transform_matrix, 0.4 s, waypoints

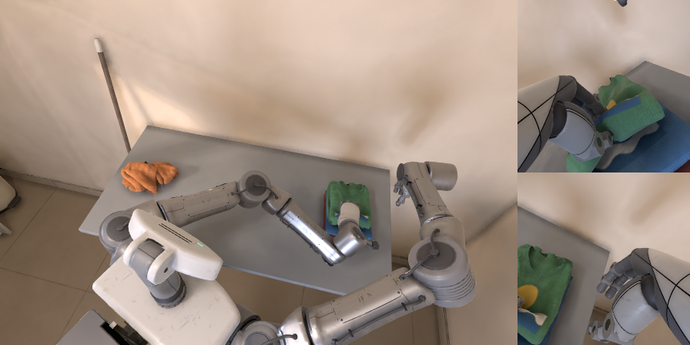R 764 -328 202, -19 6 -98, 95 24 -17, 43, tips 14 21 134, 25 80 135, 7 80 135, -11 80 132. L 679 -212 62, 35 14 -93, -86 -35 -37, 4, tips 18 -45 131, 25 -65 134, 6 -66 134, -11 -65 132. Base. Camera -16 -277 1104, 51 35 -79, 58 -82 1
right matrix: -0.227 0.954 -0.194 0.764 0.968 0.242 0.059 -0.328 0.103 -0.174 -0.979 0.202; gripper: 0.043; thumb: 0.014 0.021 0.134; index: 0.025 0.080 0.135; middle: 0.007 0.080 0.135; ring: -0.011 0.080 0.132
left matrix: 0.380 -0.858 0.345 0.679 -0.925 -0.354 0.138 -0.212 0.004 -0.372 -0.928 0.062; gripper: 0.004; thumb: 0.018 -0.045 0.131; index: 0.025 -0.065 0.134; middle: 0.006 -0.066 0.134; ring: -0.011 -0.065 0.132
base: 0.000 0.000 0.000

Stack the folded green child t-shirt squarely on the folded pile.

right matrix: -0.227 0.954 -0.194 0.764 0.968 0.243 0.059 -0.328 0.103 -0.174 -0.979 0.202
left matrix: 0.380 -0.848 0.368 0.676 -0.925 -0.350 0.149 -0.213 0.002 -0.397 -0.918 0.060; gripper: 0.000; thumb: 0.021 -0.071 0.118; index: 0.022 -0.047 0.128; middle: 0.006 -0.055 0.131; ring: -0.011 -0.061 0.131
